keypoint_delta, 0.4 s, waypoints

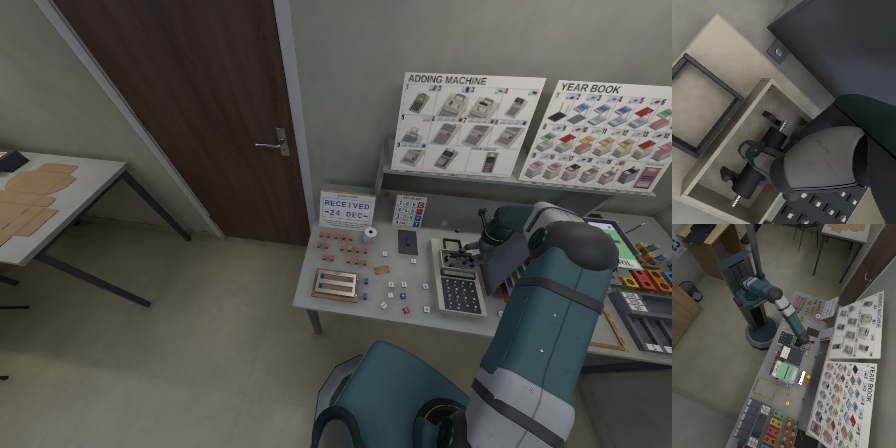R 464 761 389, -69 73 -2, 69 64 -33, 0, tips 51 49 116, 21 47 121, 6 38 105. Base. Camera 851, 0 81 59, 100 0 0

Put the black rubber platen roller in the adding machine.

R501511500502502500502502500t498500500i500500500m500500500 B500500501
